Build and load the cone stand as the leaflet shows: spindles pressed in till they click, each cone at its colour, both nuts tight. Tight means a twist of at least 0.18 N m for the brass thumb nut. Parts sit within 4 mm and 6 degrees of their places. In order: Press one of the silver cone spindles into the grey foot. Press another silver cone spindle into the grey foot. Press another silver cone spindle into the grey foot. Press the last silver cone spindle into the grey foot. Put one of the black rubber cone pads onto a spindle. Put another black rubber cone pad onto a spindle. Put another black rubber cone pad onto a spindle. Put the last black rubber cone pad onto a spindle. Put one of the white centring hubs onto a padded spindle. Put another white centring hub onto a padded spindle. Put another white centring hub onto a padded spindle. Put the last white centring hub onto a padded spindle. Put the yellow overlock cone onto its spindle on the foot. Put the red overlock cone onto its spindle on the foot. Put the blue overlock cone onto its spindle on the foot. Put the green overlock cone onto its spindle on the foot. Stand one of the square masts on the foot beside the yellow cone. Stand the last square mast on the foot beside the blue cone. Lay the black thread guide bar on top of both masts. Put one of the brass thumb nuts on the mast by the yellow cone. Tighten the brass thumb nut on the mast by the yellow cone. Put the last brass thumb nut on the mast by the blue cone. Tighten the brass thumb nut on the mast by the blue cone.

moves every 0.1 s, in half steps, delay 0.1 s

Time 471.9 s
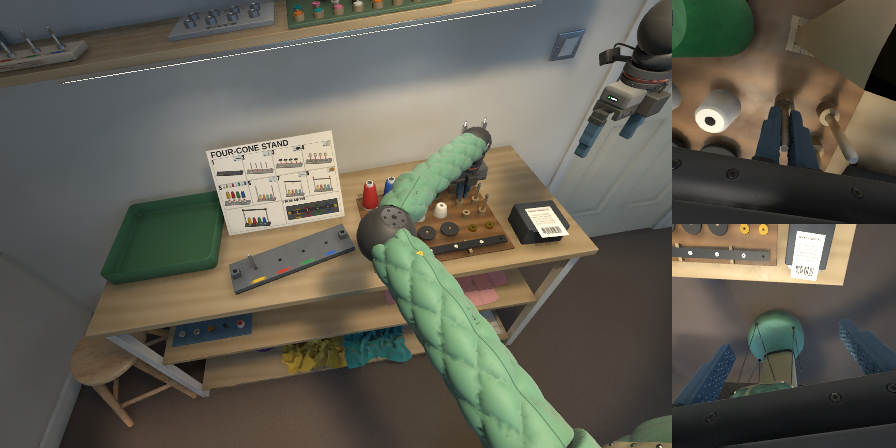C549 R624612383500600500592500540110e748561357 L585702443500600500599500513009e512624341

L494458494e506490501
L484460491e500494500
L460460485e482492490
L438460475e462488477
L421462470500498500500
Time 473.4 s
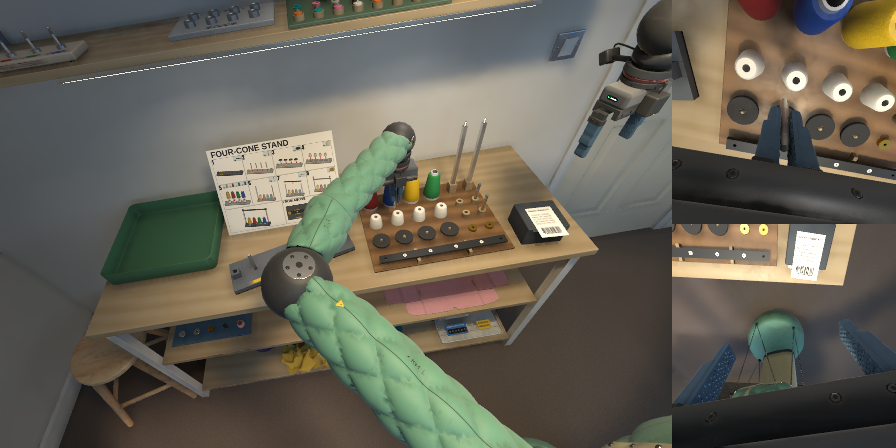C549 R624612383500600500592500540110e748561357 L521682423500600500599499516009e470613307

L396506465499498502500e463520459
L396510465e467520461
L398512466500498500500e468520462
L399512464500498500500e469522460
L397512464e473520462
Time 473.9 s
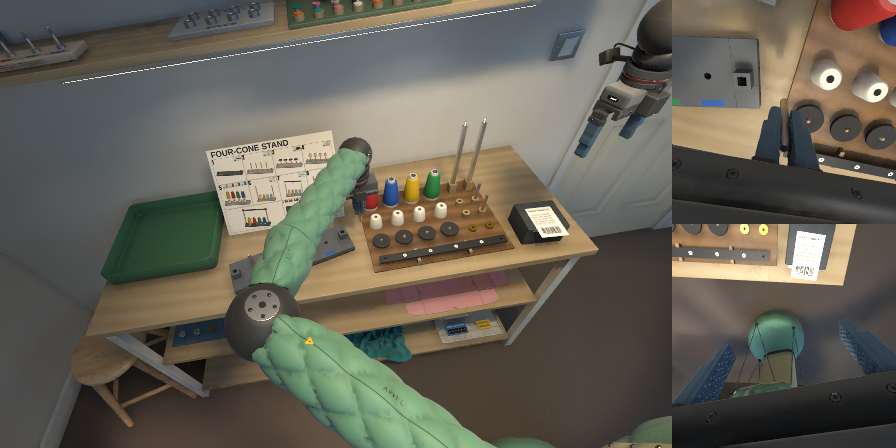C549 R624612383500600500592500540110e748561357 L493685414500600500598500518009e458616292

L397512464500498500500e475522466
L400512465e479518468
L399514464
L399514463
L399514463499498502500e484522471
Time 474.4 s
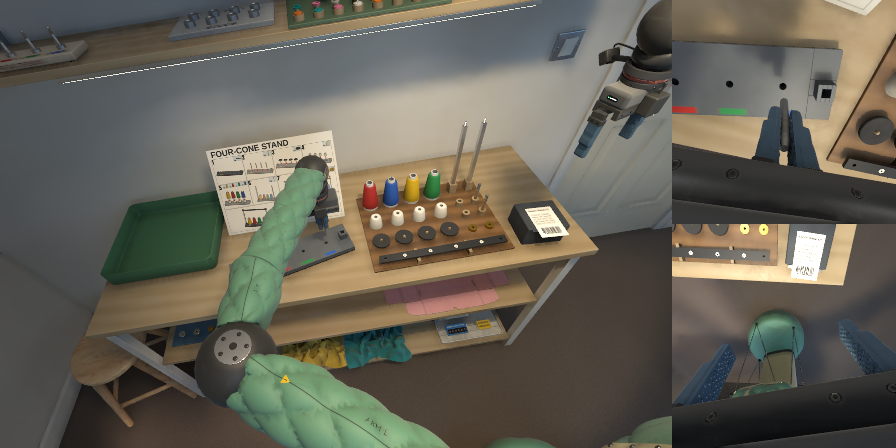C549 R624612382500600500592500540110e748561357 L467689406501600500598499519009e451619282

L404514463e488516480
L406514464e489520478
L412514465e491522484
L429510472e496516491
L447506480e500510500
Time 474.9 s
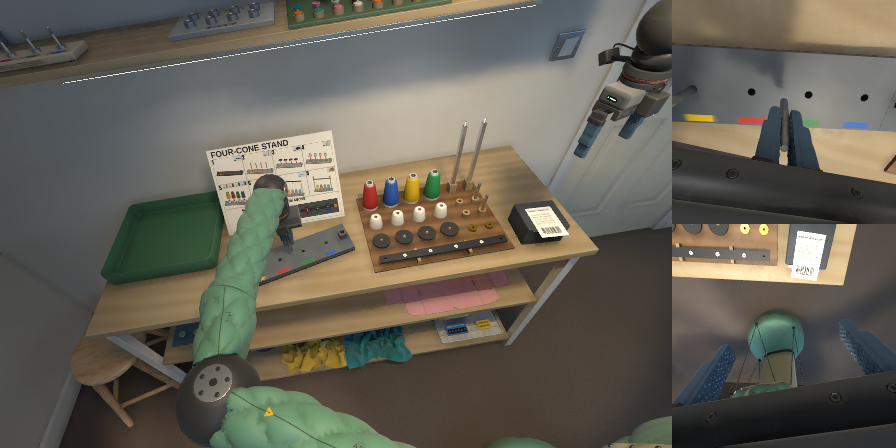C549 R623612382500600500592500540110e748561357 L439695396500600500598500520009e446624270

L463502484
L476500489
L486500492
L491498495502500501500
hold
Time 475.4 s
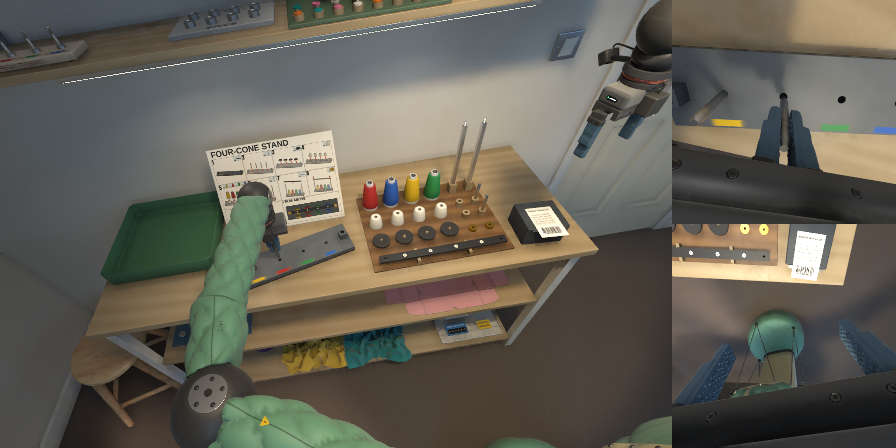C549 R623612382500600500592500540110e748561358 L431696394500600500598500520009e445625268

hold
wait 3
L504494500
L506494501
hold
hold
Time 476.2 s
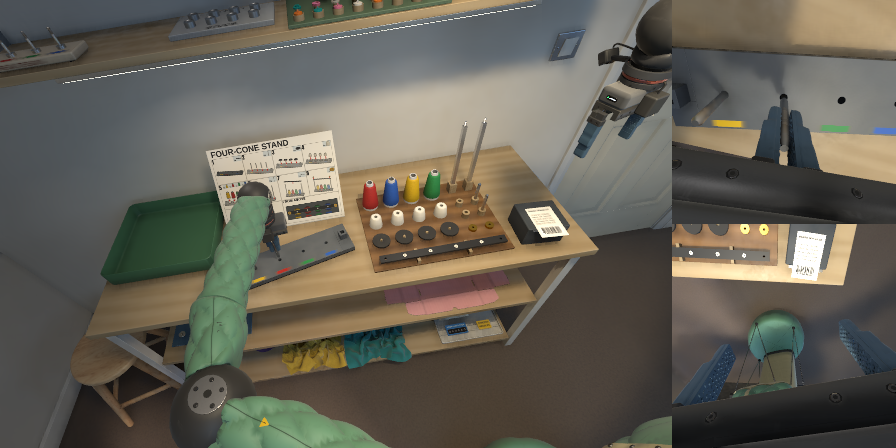C549 R623612382500600500592500540110e748561358 L432696394500600500598500519009e445625268

hold
L502506496
L502516496
L502520496
L501520498
L501520498
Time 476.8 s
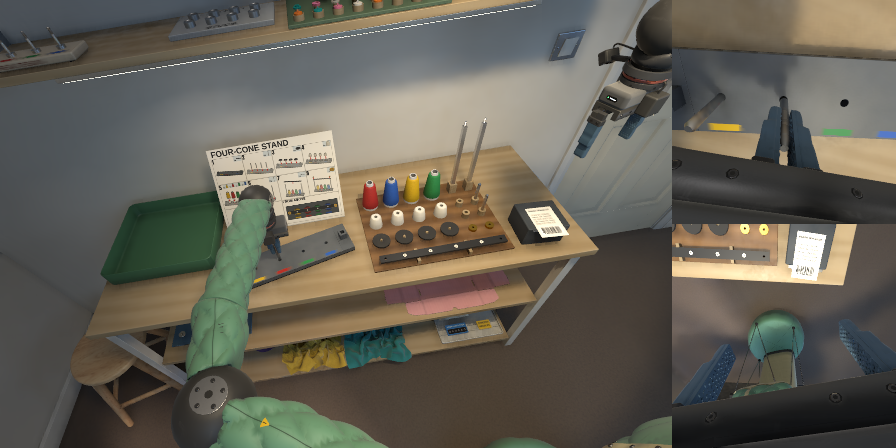C549 R623612382500600500592500540110e748561358 L432699394500600500598500519009e444627268

L503520499
L503518499
L503514499e507510520
L503508499e507504520
L503502499
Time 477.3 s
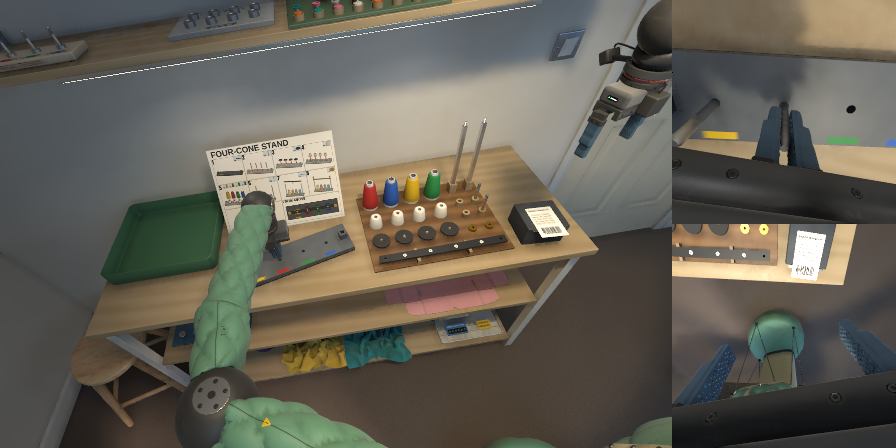C549 R624612382500600500592500540110e748561358 L432704394500600501598500520009e444628268

L503494499
L503490499
L503488499
hold
hold
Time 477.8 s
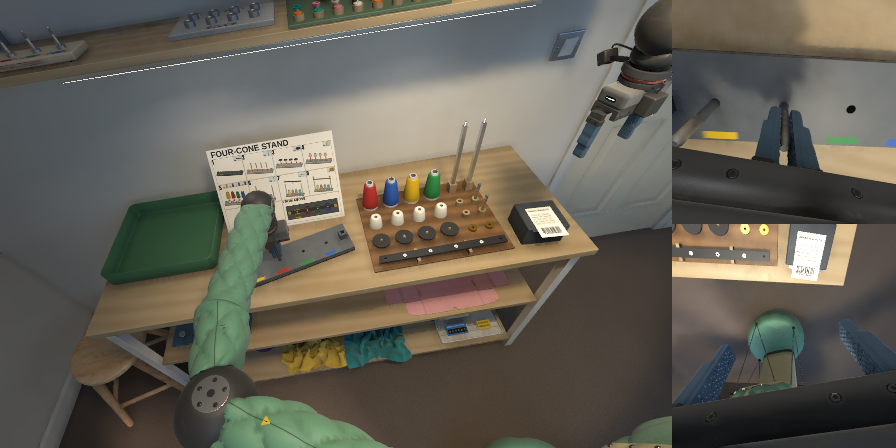C549 R623612383500600500592500540110e748561358 L432704394500600500598500519009e444628268

hold
L503492499
L503496499500500500514
hold
hold
hold
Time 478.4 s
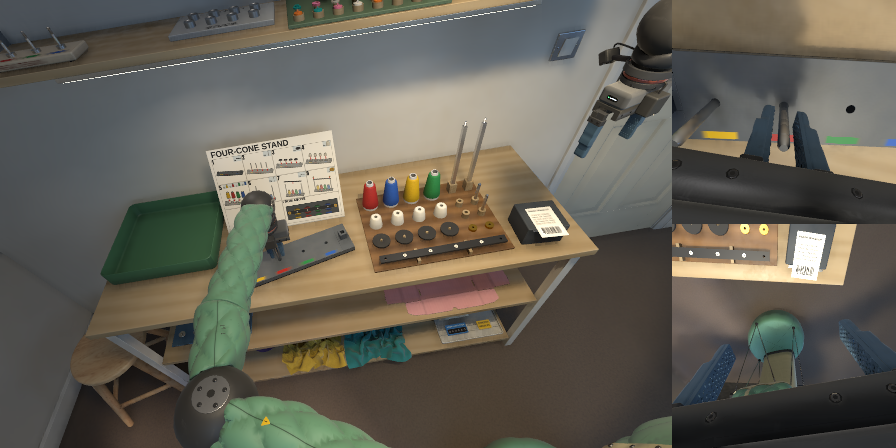C549 R624612382500600500592500540110e748561358 L432703394500600500598500519023e444628268

hold
hold
hold
L503480499
L503462499
L503446499
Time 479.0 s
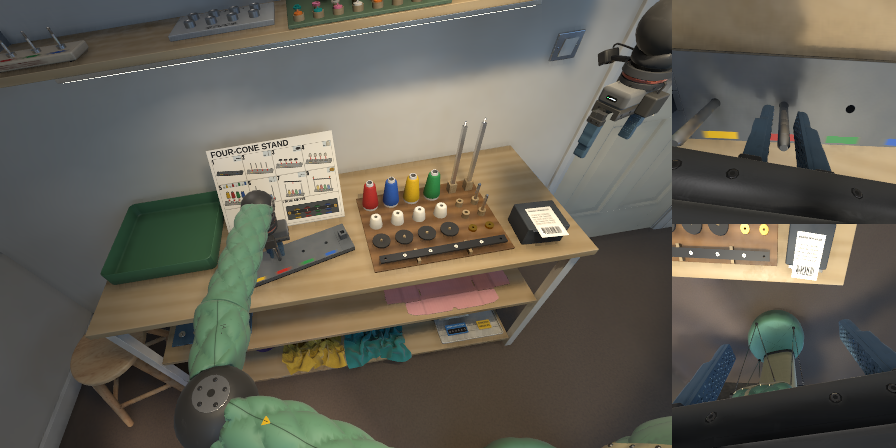C549 R623612382500600500592500540110e748561358 L432701394500600500598500519023e444627268

L504442497500500500503e507482516
L512450500e509480516
L523464504
L544476508
L566480513
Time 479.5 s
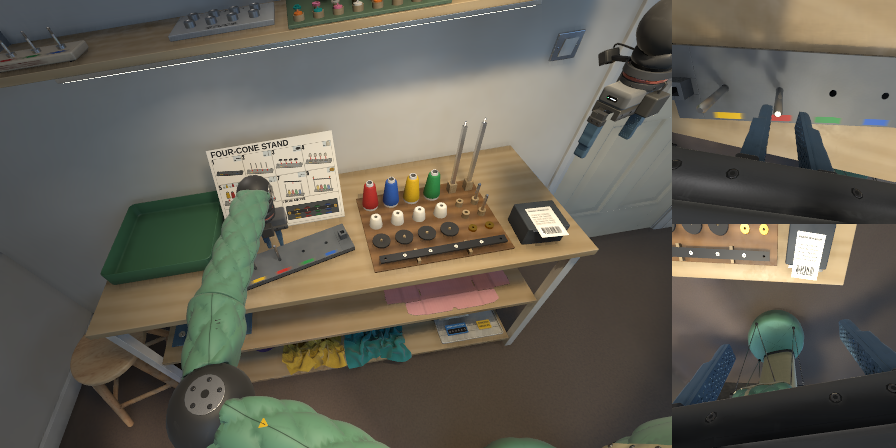C549 R623612382500600500592500540110e748561358 L435690394500600500598500520026e445622268

L586480518
L597480519e516488536
L603482520e520484543
L607482521
L609484522500502500500
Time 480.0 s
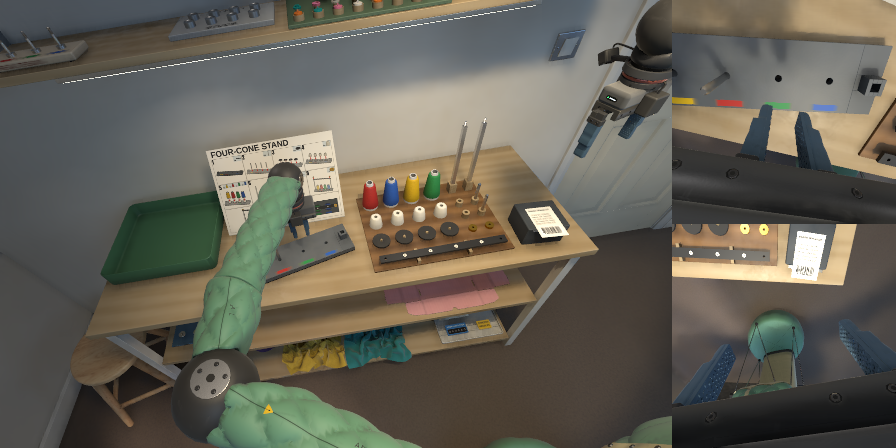C549 R624612382500600500592500540110e748561358 L460685400500600500598500520026e448618274

L605484521e525492550
L603488520500502500500e527492554
L606486520e528498557
L607490521499502497500e532496559
L607490521
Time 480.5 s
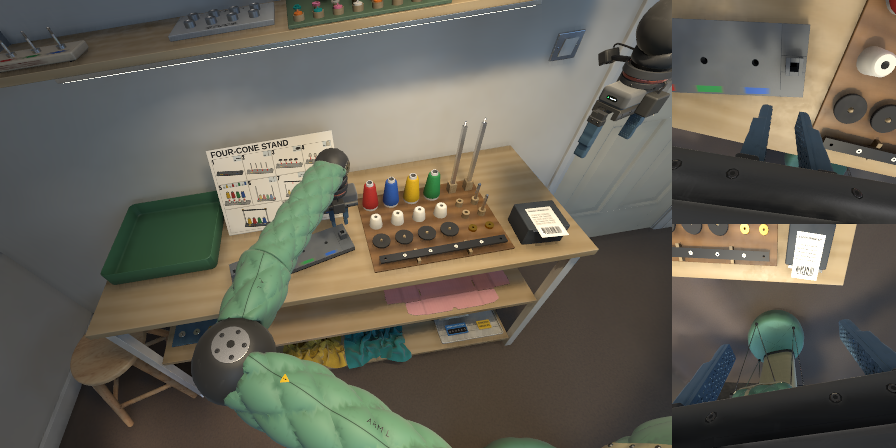C549 R624612383500600500592500540110e748561358 L486682405499600500598501518026e453615283

L606492520500502500500
L604494519e539500562
L605494521500502500500e544496565
L603494520e545498564
L606498520501502498500e548500566
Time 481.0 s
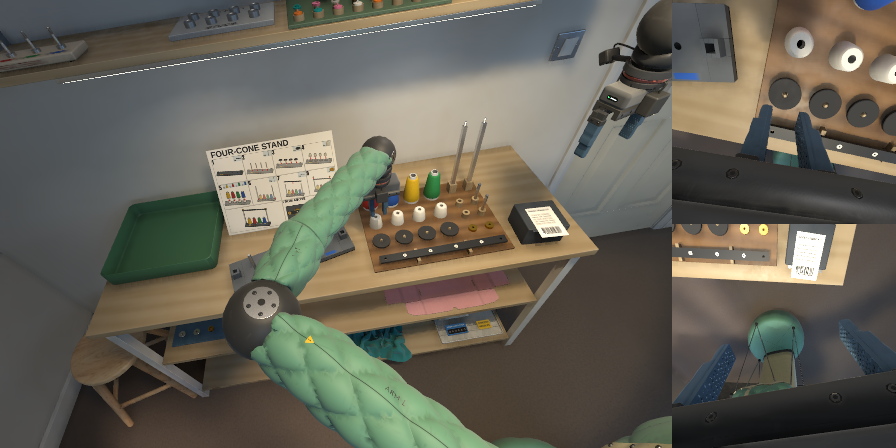C549 R624612383500600500592500540110e748561358 L515681411499600500599501516026e462612297

L605498521
L602498522500502500500
L600498521e557506566
L601496524501502498500e559504562
L603496525e566506566
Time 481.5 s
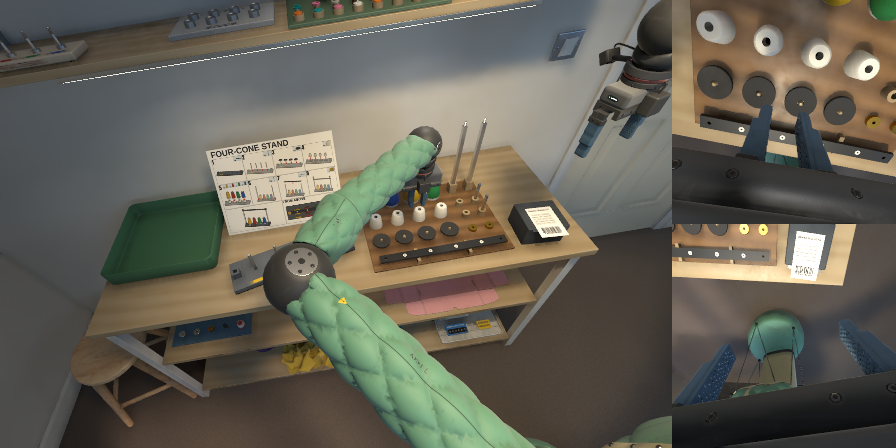C549 R624612383500600500592500540110e748561358 L547681418500600499599501515026e478610315

L603500525500502500500e569512566
L602500527e575510567
L600504526e575512562
L601506524e575516558
L603512525e582520559
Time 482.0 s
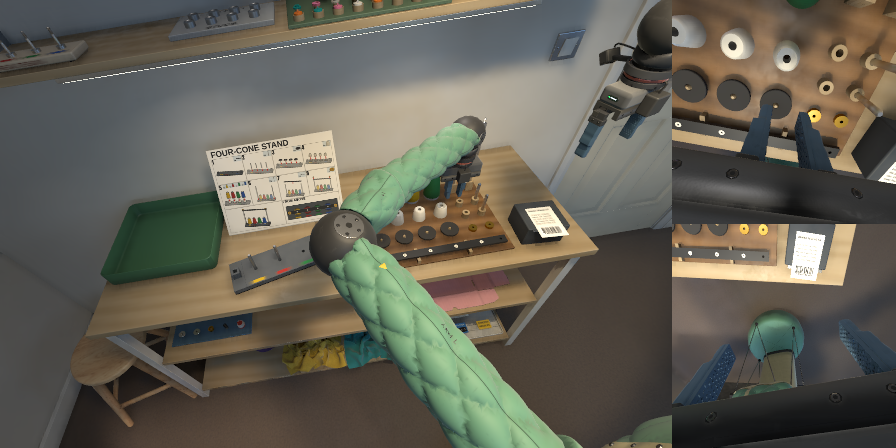C549 R624612383500600500592500540110e748561358 L576683426500600499599500513026e497611331

L599514523e582520554
L582514518
L568514513503502499500
L540508506
L518500501
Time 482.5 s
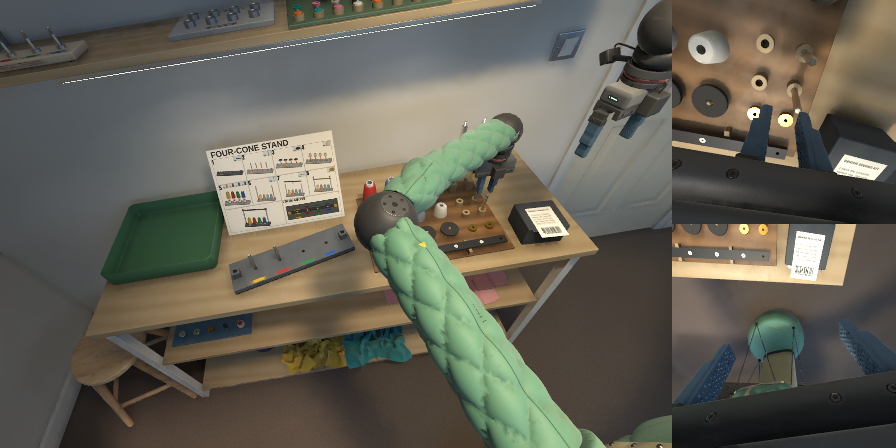C549 R624612383500600500592500540110e747561358 L599687431500600500599500513026e513614340

L505498498
hold
hold
hold
hold
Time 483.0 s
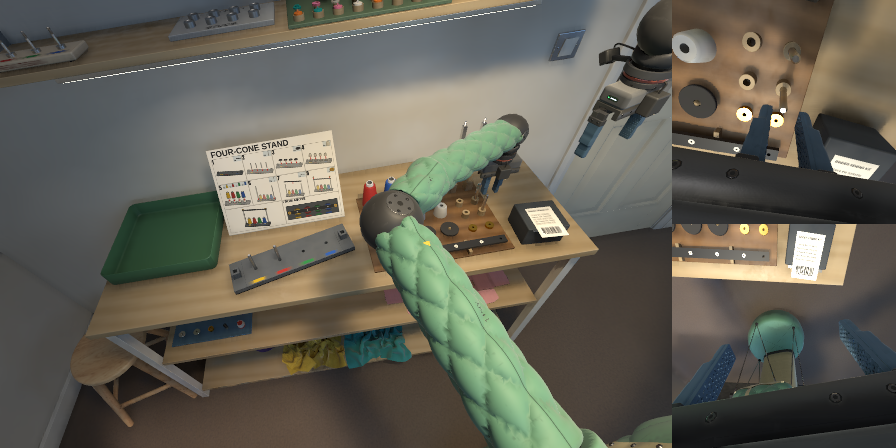C549 R624612383500600500592500540110e747561357 L601687431500600500599500513026e514614341

hold
L496496495
hold
hold
hold
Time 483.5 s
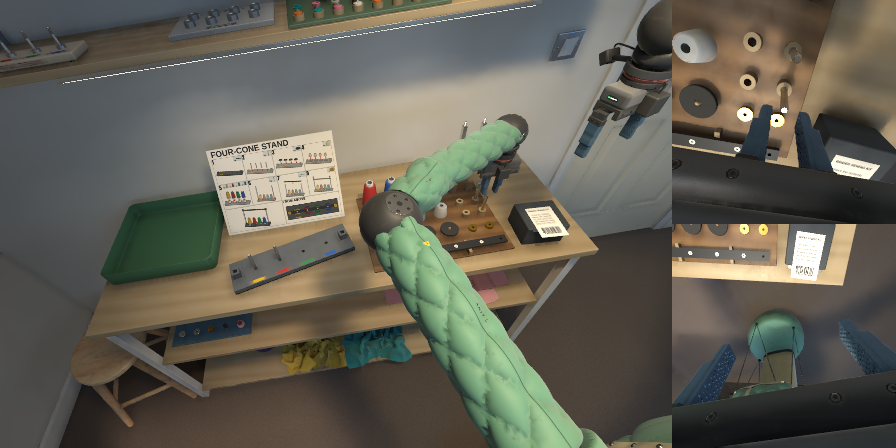C549 R624612383500600500592500540110e747561358 L600687431500600500599500513026e513614340

L499512497
L498530499e512526511
L498550499e512532511
L498560499
L499548497
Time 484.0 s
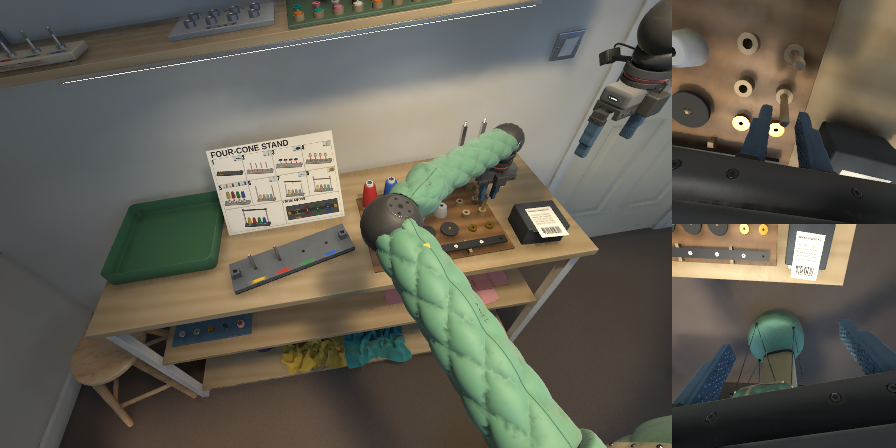C549 R624612383500600500592500540110e747561358 L600698432500600500599500513026e514619341

L499530497
L500514496
hold
hold
L498496499500500500474
